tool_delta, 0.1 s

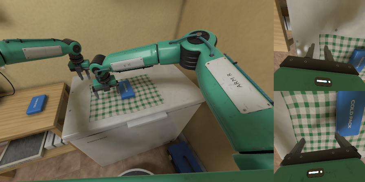R -170 449 418, -4 99 10, 92 0 38, 108. L -342 429 548, -2 100 4, 98 1 20, 34. Base. Camera 1368, 0 71 70, 100 0 0

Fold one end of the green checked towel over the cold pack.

R477452500501501496500 L505506515500500500500 B500500500
